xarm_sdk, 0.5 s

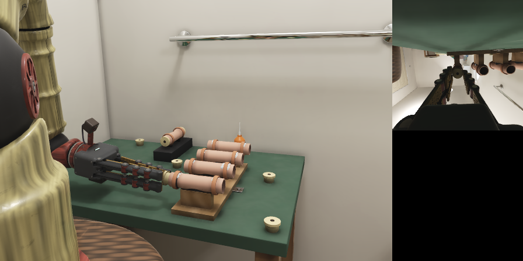R 425 -119 65, -39 -91 -13, 92 -39 1, 28. Camera -233 -183 336, 97 -3 -26, -4 -100 -2
arm.set_servo_cartesian([425.0, -119.3, 64.9, 177.1, 82.7, 64.2])
arm.set_gripper_position(178)

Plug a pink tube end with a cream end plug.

arm.set_servo_cartesian([414.7, -141.9, 63.4, 177.6, 82.8, 64.7])
arm.set_gripper_position(117)
